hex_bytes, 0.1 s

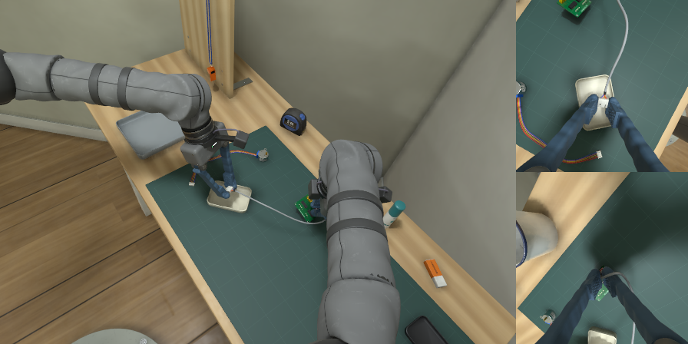R 189 665 374, 3 97 23, 0 23 -97, 2. L -27 660 417, 31 93 -19, -53 0 -85, 13. Camera 1496, 6 81 58, 100 -7 0

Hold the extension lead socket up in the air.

7FE7F680D80081571EFFF80B7F880B8017E77EBEE6
